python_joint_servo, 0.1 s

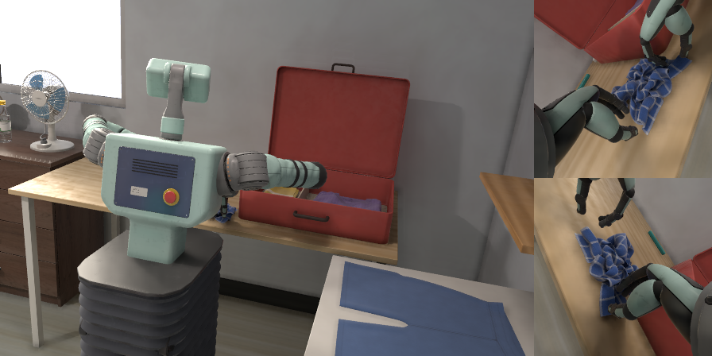R joints 77 50 -81 129 58 -87 106, 431 -55 35, 0 0 -100, 92 39 0, 24, tips 13 21 105, 18 58 105, 4 58 105. L joints 86 61 -87 132 59 -74 100, 442 92 63, 0 0 -100, -90 43 0, 25, tips 13 -21 105, 17 -58 106, 3 -58 105. Torso joints 187. Base. Camera -1212 -583 748, 93 21 -31, 25 -97 8
right.servo_j([1.340, 0.879, -1.416, 2.243, 1.012, -1.517, 1.854])
right.gripper.move(0.024)
right.move_thumb(0.013, 0.021, 0.105)
right.move_index(0.018, 0.058, 0.105)
right.move_middle(0.004, 0.058, 0.105)
left.servo_j([1.501, 1.064, -1.523, 2.295, 1.037, -1.297, 1.748])
left.gripper.move(0.025)
left.move_thumb(0.013, -0.021, 0.105)
left.move_index(0.017, -0.058, 0.106)
left.move_middle(0.003, -0.058, 0.105)
torso.move(0.187)
base.move(0.000, 0.000, 0.000)

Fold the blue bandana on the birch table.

right.servo_j([1.339, 0.885, -1.417, 2.243, 1.007, -1.497, 1.829])
right.move_thumb(0.013, 0.021, 0.104)
left.servo_j([1.497, 1.101, -1.523, 2.286, 1.030, -1.145, 1.537])
left.move_thumb(0.013, -0.020, 0.105)
left.move_middle(0.003, -0.058, 0.106)
